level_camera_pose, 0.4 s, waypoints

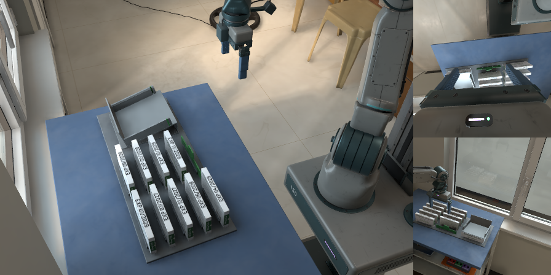R 69 656 927, 0 100 0, 33 0 -94, 110. Base. Camera 976, 0 71 70, 100 0 0
R517664482500600500533500406110 B500500500

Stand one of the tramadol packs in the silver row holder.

R514666480500600500527500404070
